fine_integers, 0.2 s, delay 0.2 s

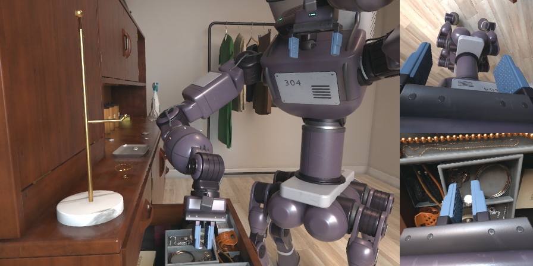R 749 -43 93, 30 17 -94, 76 -63 13, 17. L 452 83 543, 0 0 -100, 0 -100 0, 94. Camera 1212 340 449, -75 -64 -16, -65 76 1
74865,-4260,9318,-27679,-13399,-5392,1694,45179,8312,54294,-31414,-4,4,9400

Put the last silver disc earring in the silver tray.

73151,-5397,18109,-27703,-13138,-5363,1311,45160,8312,54294,-31414,-4,3,9400
